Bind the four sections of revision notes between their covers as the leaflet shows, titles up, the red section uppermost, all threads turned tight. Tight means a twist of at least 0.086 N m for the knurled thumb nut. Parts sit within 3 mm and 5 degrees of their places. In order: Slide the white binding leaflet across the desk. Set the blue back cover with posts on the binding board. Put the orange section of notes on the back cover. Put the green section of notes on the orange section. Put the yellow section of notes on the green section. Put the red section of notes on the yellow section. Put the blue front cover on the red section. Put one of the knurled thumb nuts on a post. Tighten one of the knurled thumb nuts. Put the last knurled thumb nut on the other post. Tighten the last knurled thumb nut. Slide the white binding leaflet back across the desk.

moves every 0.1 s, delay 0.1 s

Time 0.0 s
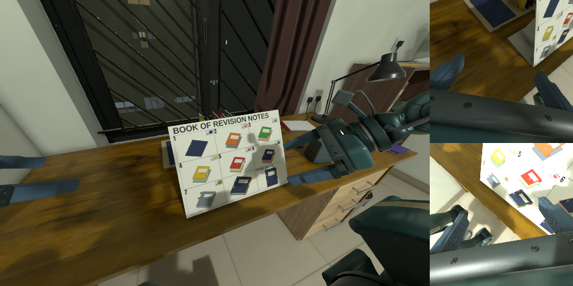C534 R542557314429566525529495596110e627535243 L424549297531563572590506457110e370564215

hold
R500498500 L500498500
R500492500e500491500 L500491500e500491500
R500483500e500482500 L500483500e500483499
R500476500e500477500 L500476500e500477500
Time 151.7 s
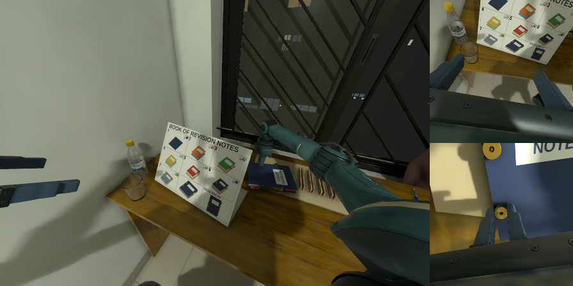C534 R559629394501600500475500403019e578566322 L424550297531563572590506457110e370564215

R500500500500556500500
R500500500501556501500
R500500500501556501500
R500500500500556500500e500500500
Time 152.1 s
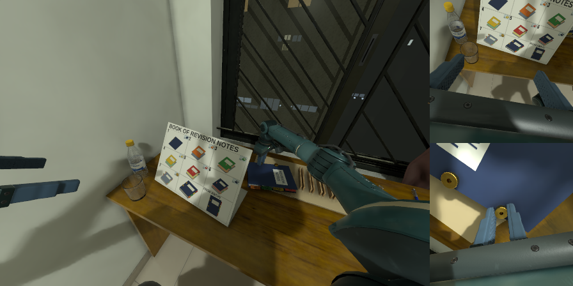C534 R559629394500600500412500453019e578568321 L424550297531563572590506457110e370564215

R500500500500556500500
R500500500500556501500
R500499500500556501500
R500499500500556501500
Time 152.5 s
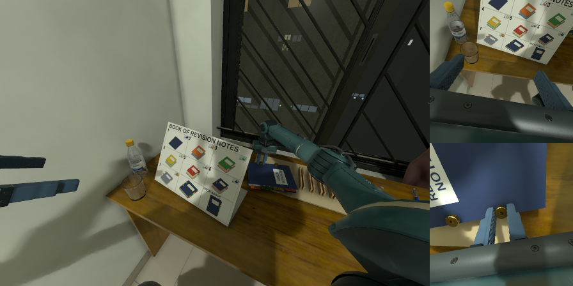C534 R559629394500600500406500533019e577568321 L424549297531563572590506457110e370564215

R500500500500556500500
R500500500500556500500
R500499500501556500500e502500499
R500499500501556500500
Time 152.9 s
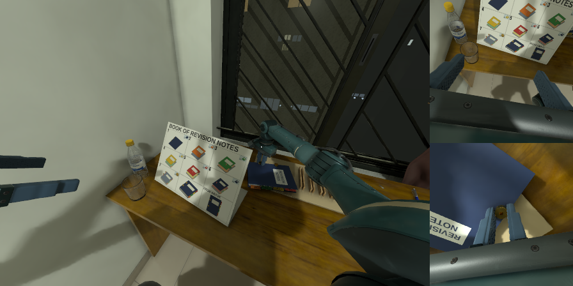C534 R559629394501600500460500592019e576569321 L424549297531563572590506457110e370564215

R500500500500556501500
R500499500500556501500
R500499500500556500500
R500499500500553500500
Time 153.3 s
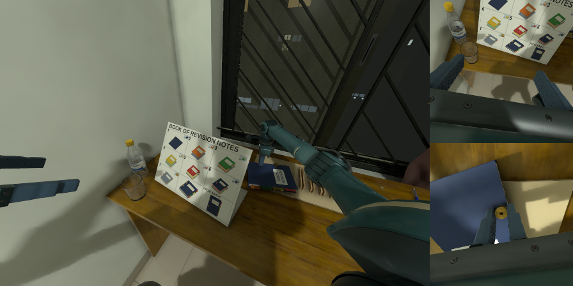C534 R559629394500600500541500591019e576570321 L424549297531563572590506457110e370564215

R500499500501542500500
R500499500500527500500
R500499500500513500500
hold
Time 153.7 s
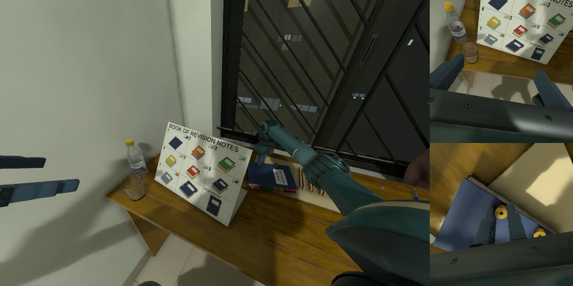C534 R559629394500600500580500560019e575571320 L424549297531563572590506457110e370564215

hold
hold
hold
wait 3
R499499499500492500510
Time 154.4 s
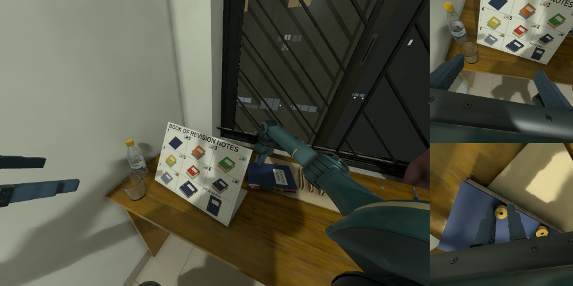C534 R559629394500600500582500557019e575572320 L424549297531563572590506457110e370564215

R499499499500481500500
R500500500500465500500e504495499
R501500501500452500500
R501500500500446500500
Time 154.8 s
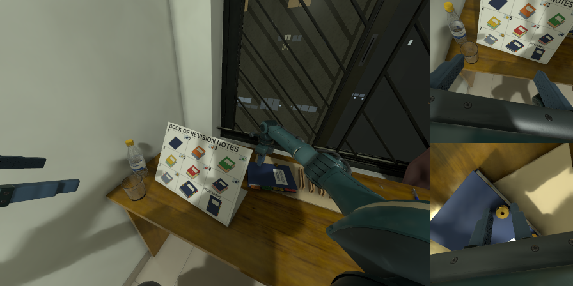C534 R559629394500600500547500588029e576570321 L424549297531563572590506457110e370564215

R500500499500445500500
R500500500500444499500
R500500500500444500500
R499500500500444500500
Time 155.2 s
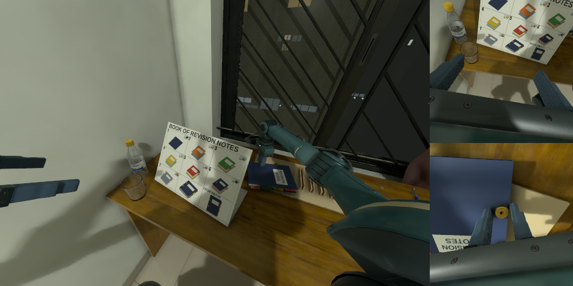C534 R559629394500600500467500595029e577569321 L424549297531563572590506457110e370564215

R500500500500444500500
R500500501500444500500e502494501
R500500500500445500500
R501499500500444499500
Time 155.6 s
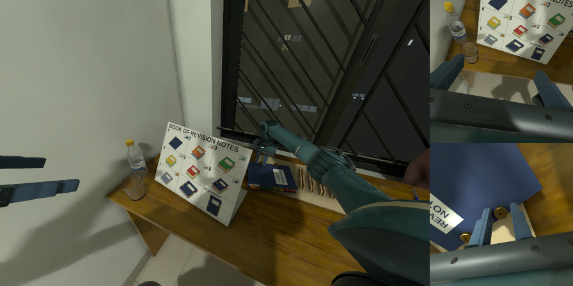C534 R559629394500600500409500541029e578568321 L424549297531563572590506457110e370564215

R500500500500443499500
R500500500500444500500
R500500500500444500500
R500500500500444499500
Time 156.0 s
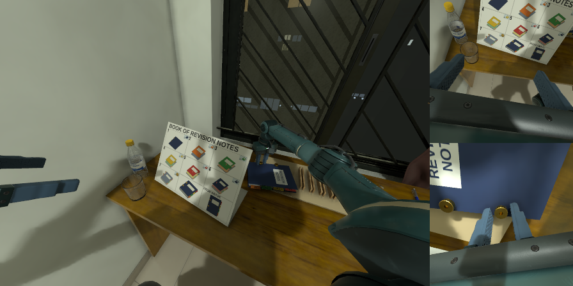C534 R559629394500600500408500460029e578567321 L424549297531563572590506457110e370564215

R499500500500444499500
R500500500500444500500
R500499500500444500500e502494502
R500500500500444499500
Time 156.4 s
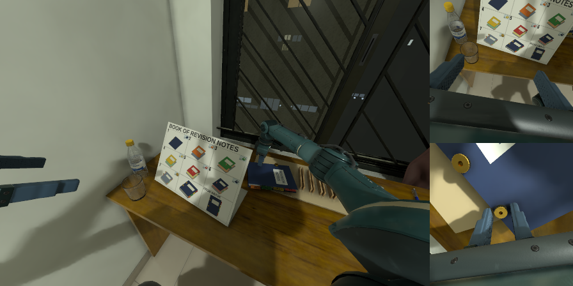C534 R559629394500600500468500405029e578566321 L424549297531563572590506457110e370564215

R500500500500445499500
R500500500500445500500
R501500500500444500500
R501500500500444499500
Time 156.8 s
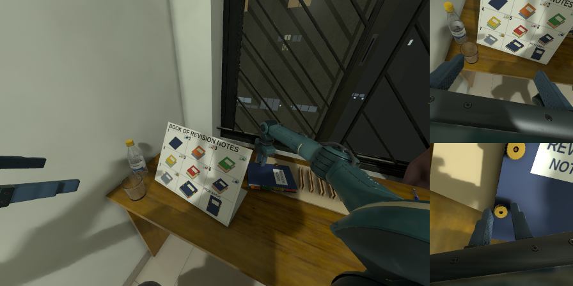C534 R559629394500600500547500412029e579565321 L424549297531563572590506457110e370564215

R500500500500444499500
R499500500500444500500
R500500500499446500471
R501500500500459499500
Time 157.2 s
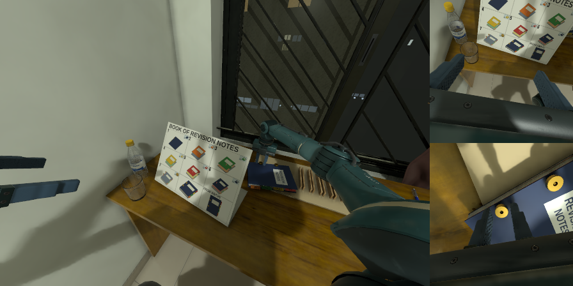C534 R559629394500600500597500474023e579565322 L424549297531563572590506457110e370564215

R500500500500474500500
R500501500500487500500e501496501
hold
hold
